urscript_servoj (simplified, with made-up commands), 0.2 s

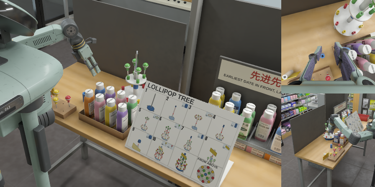R joints -79 100 70 114 73 81 -18, 694 90 183, 31 -23 -92, -38 -92 10, 38. Torso joints 619. Base. Camera -383 -745 946, 74 39 -55, 49 -87 4
servoj([-1.3728, 1.7418, 1.2137, 1.9850, 1.2778, 1.4223, -0.3100])
rq_move(175)
set_torso([0.619])
set_base([0.000, 0.000, 0.0000])

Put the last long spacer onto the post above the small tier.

servoj([-1.4980, 1.5888, 1.2193, 2.0918, 1.3494, 1.3416, -0.0737])
set_base([0.000, 0.000, -0.0001])
